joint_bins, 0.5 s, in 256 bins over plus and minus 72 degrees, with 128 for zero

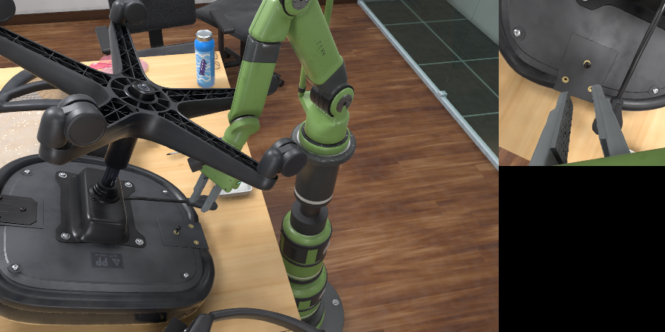R joints -24 25 141 13 -18 158, 344 142 156, 46 16 -87, 62 -76 19, 26. Camera 390 830 957, -16 -70 -70, -98 20 3

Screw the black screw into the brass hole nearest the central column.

128 127 129 127 128 128 63
